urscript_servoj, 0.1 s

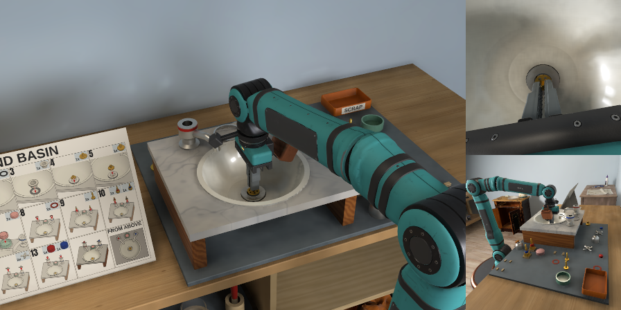R joints -14 -12 112 0 79 98, 521 119 89, 0 0 -100, 99 11 0, 6. Camera -496 402 924, 79 -18 -58, -25 -97 -3
servoj([-0.2525, -0.2017, 1.9594, -0.0005, 1.3780, 1.7110])
rq_move(241)

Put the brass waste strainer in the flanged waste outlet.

servoj([-0.2528, -0.2013, 1.9628, -0.0005, 1.3741, 1.7113])
rq_move(255)
